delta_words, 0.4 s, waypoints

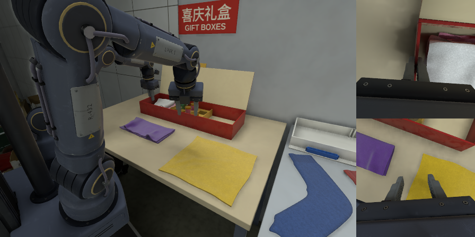R 28 268 610, 6 93 37, 98 0 -18, 50. L -175 372 1067, 5 100 7, 82 0 -57, 5. Base. Camera 433, -1 44 90, 100 3 0

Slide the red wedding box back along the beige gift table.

R right 0 L left 71 away 51 tipaway 0 close 5 B500500500
